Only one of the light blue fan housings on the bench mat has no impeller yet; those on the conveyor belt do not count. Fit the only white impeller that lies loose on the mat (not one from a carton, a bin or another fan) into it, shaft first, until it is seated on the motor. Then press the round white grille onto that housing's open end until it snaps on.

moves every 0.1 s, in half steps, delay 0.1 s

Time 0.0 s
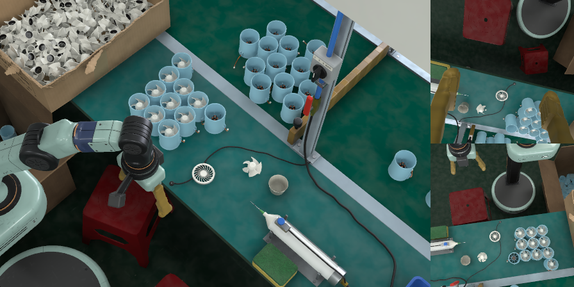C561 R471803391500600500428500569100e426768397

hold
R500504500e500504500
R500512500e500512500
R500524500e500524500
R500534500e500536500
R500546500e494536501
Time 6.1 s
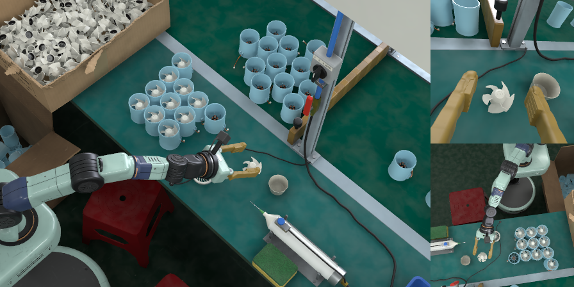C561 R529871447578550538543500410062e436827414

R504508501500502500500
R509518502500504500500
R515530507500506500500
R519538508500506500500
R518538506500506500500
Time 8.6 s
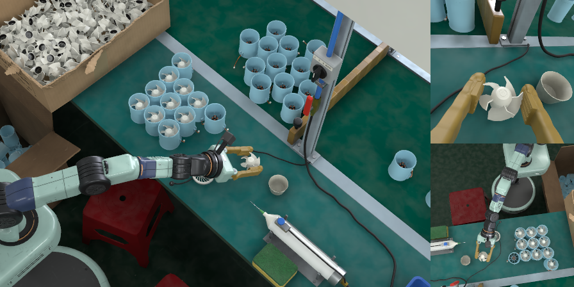C561 R532875449579550535540500408044e438836416

R437432545500478500500
R425450560500474500500
R417468572500474500500
R415482578499476502500
R418492575500478503500
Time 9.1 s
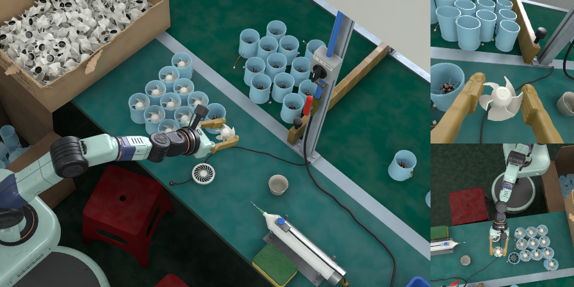C561 R514861463571550549557500418044e428816417

R435496560502482501500
R455498541502488501500
R475500521
hold
R499502502500498500500
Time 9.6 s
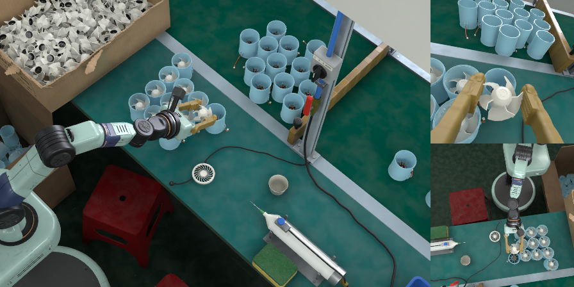C561 R501860475565550557565501424044e421810420

hold
hold
R506502505
R516504512
R527508521502500501500
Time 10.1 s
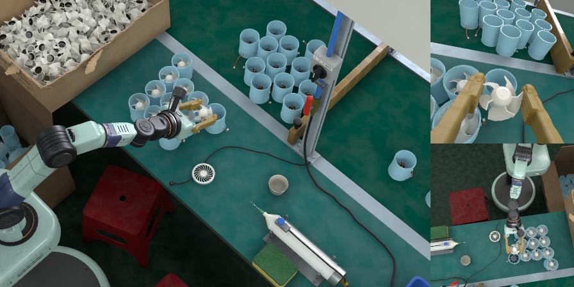C561 R502860476565550557566501425044e422810421

R533510526
R531512525
R525512520
R516508512502500501500
R508504506
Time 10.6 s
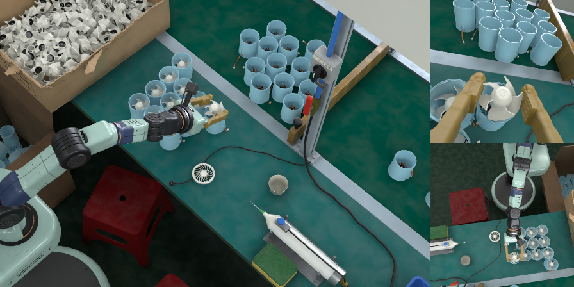C561 R509864481564551558566502425044e427819424

R503502502
hold
hold
R498502499
hold
R498504499
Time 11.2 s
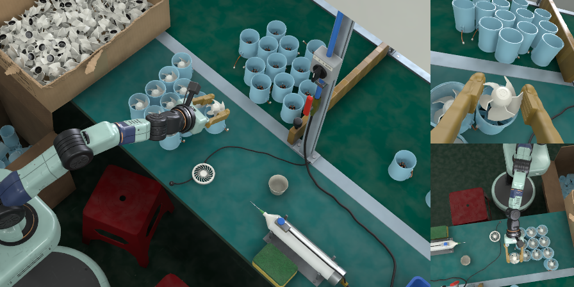C561 R510864482564550558566502425044e428821425

R500508500
R500508500
R500506500
hold
hold
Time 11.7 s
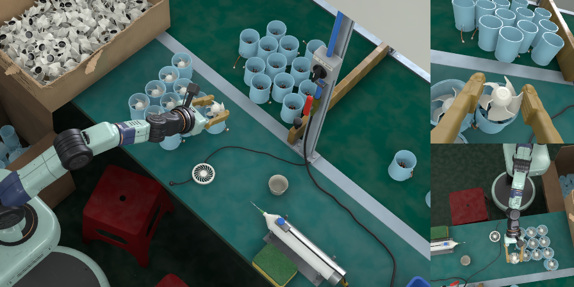C561 R509865482564550558566502425044e428821425

R500502500
R500498500
hold
hold
hold
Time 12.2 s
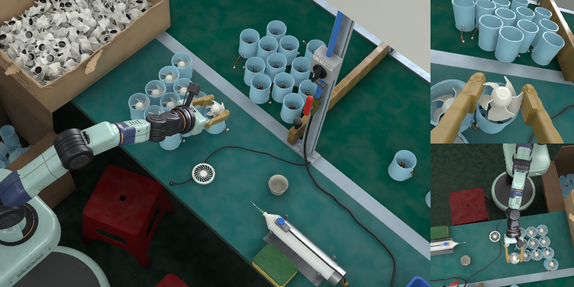C561 R509865482564551558566502425044e428821425

R500502500
R500504500
R500506500
hold
hold
R502502501
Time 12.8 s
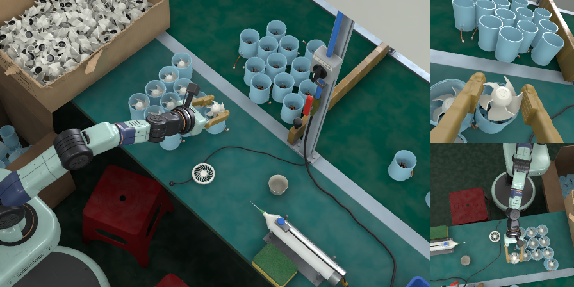C561 R509865482564550558566502425044e428821425

R503498500
R503496500
hold
R500500500
R500504500
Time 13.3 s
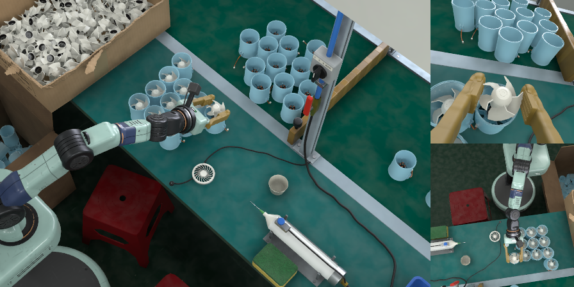C561 R510864482564551558566502425044e429821425

R500506500
R500506500
hold
hold
R500502500
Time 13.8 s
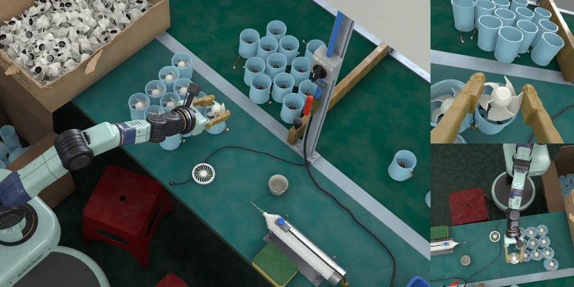C561 R510865482564550558566502425044e429821425

hold
hold
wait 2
R497500500
R499496502
hold
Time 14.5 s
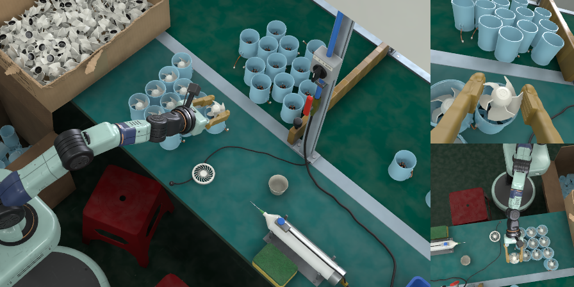C561 R510865482564550558566502425044e429821425

R500498500
R500502500
R501504498
R500504500
R500506500
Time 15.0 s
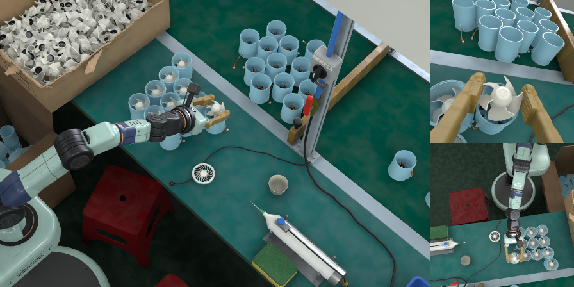C561 R510865482564550558566502425044e428821425

R500506500
hold
hold
R500504500
R500502500
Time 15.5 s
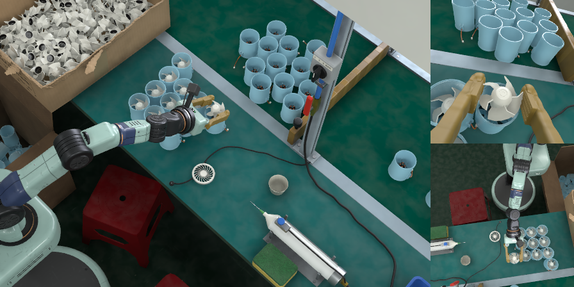C561 R510865482564550558566502425044e429821425

R500500500
hold
hold
R500502500500500500510
R500502500500500500506
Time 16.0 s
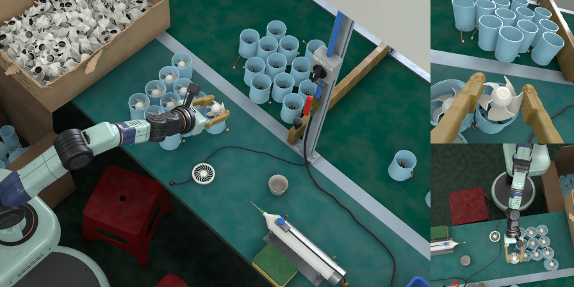C561 R510865482564550558566502425044e428821425

hold
hold
hold
hold
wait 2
R500496500
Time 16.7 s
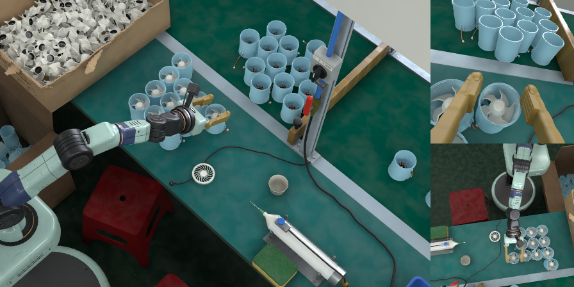C561 R509865482564550558566502425050e428821425

R498490499500502500500
R496478492501506498500
R494470482501510498508
R488464463500518500500
R482464445500524500515
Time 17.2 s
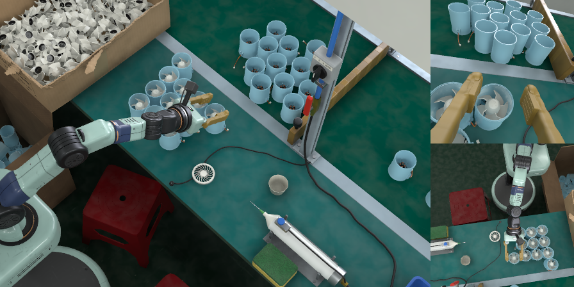C561 R508860479568550554562502421050e426817424

R477476429499528502500
R478494419498530503521
R478512414498532506500
R480526413499534504500
R479538420498532503500
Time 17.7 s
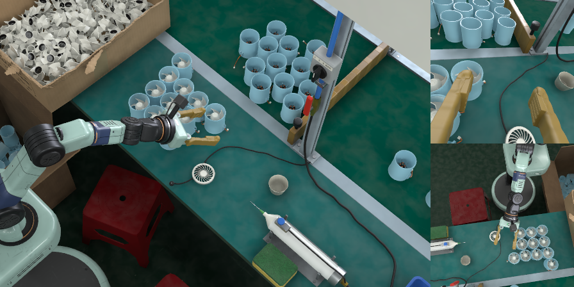C561 R504856462577552537542503409072e417805419

R478546431499526502500
R477552441498522503500
R478552450498518503500
R483542464498514503500
R490528477499510502500
